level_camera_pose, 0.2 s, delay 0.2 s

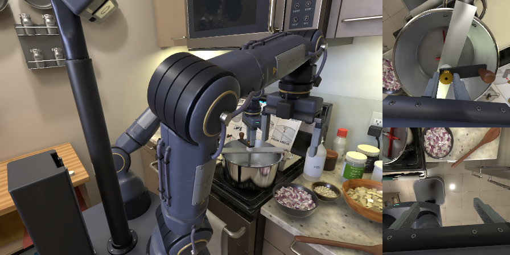R 228 242 464, 0 100 0, 66 0 -76, 110. L 238 403 811, 0 100 0, -12 0 99, 27. Base. Camera 585, -2 37 93, 100 5 0
R557560366500600500566500424110 L559601453500600500488500599027 B500500500

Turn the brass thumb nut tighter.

L559601453499600500489500599040
